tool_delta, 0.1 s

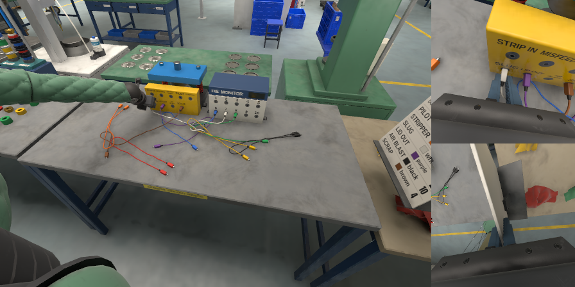R 687 290 429, -20 98 4, 96 20 -20, 4. L -340 617 901, 13 76 64, 98 0 -20, 12. Base. Head 19 45. Camera 670, 0 71 71, 100 0 0

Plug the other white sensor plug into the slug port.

R500500497501500500496 L500500499500500500513 B500500500
